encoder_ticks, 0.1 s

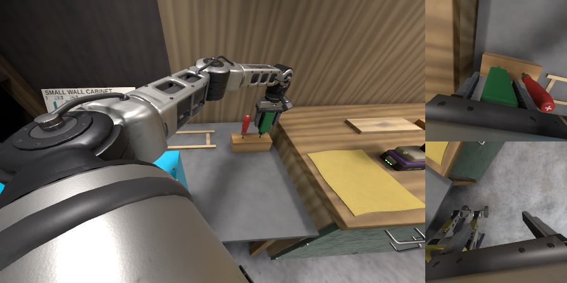R joints 106 73 -82 115 -76 109 29, 358 -330 338, 0 -1 -100, 26 -97 1, 110. L joints 88 28 -100 40 -82 81 -117, 607 305 157, 1 0 -100, -78 62 -1, 70. Torso joints 466. Base. Head 50 44. Camera 93 63 543, 46 55 -70, 77 -64 0
3251,2884,1112,3353,1181,3286,2375,110,3049,2365,907,2503,1109,2969,721,70,466,0,0,2048,2616,2549

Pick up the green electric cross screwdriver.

3251,2884,1112,3353,1181,3286,2375,110,3049,2365,907,2504,1109,2969,721,30,466,0,0,2048,2616,2549
